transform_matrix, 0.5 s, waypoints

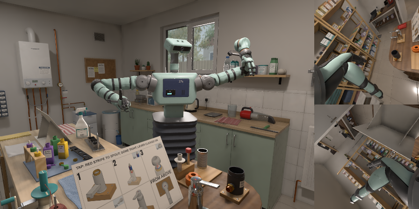R 456 -336 448, 70 4 71, 69 24 -69, 81, tips 13 -10 103, 18 89 104, 3 90 105. L 317 367 561, 0 0 -100, -100 0 0, 81, tips 13 10 103, 18 -89 104, 3 -90 105. Base. Camera 1360 -246 571, -98 9 -17, 9 100 -1
right matrix: 0.197 0.687 0.699 0.456 -0.970 0.242 0.036 -0.336 -0.144 -0.685 0.714 0.448; gripper: 0.081; thumb: 0.013 -0.010 0.103; index: 0.018 0.089 0.104; middle: 0.003 0.090 0.105
left matrix: 0.000 -1.000 0.003 0.317 -1.000 0.000 -0.003 0.367 0.003 -0.003 -1.000 0.561; gripper: 0.081; thumb: 0.013 0.010 0.103; index: 0.018 -0.089 0.104; middle: 0.003 -0.090 0.105
base: 0.000 0.000 0.000

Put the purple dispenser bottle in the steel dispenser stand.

right matrix: -0.720 0.673 0.173 0.385 -0.544 -0.392 -0.742 -0.701 -0.431 -0.628 0.648 0.378
left matrix: 0.000 -1.000 0.001 0.319 -1.000 0.000 0.001 0.364 -0.001 -0.001 -1.000 0.561
